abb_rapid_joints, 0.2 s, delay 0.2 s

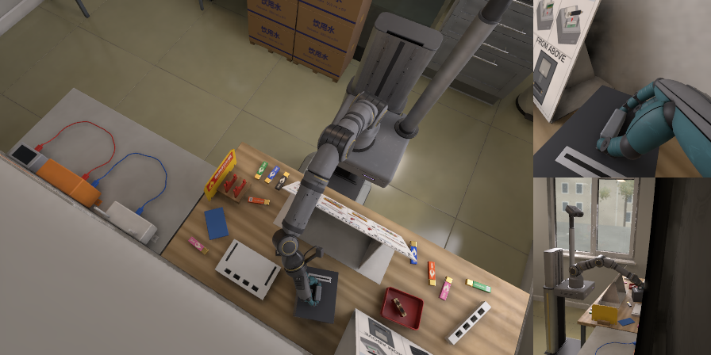R joints 10 57 11 61 50 47 -44, 645 117 108, -18 56 -81, 94 34 2, 25, tips 15 12 105, 13 62 105, 6 38 53. Torso joints 580. Base. Camera 786 12 1175, -35 -19 -92, -49 87 1
MoveAbsJ [9.8,57.2,11.2,61.5,50.2,47.3,-44.1], vmax, fine, tool0;
g_MoveTo 25.3;
Set_thumb [15.3,12.2,104.5];
Set_index [12.5,62.4,104.9];
Set_middle [5.6,37.9,52.7];
Set_torso [579.5];
Set_base [0.0,0.0,0.0];

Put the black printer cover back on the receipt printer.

MoveAbsJ [9.7,56.3,11.1,62.6,50.0,46.9,-43.5], vmax, fine, tool0;
g_MoveTo 21.6;
Set_thumb [15.0,11.5,104.5];
Set_index [12.4,63.8,104.9];
Set_middle [5.6,38.0,52.6];
Set_torso [578.7];
Set_base [0.1,0.2,0.0];
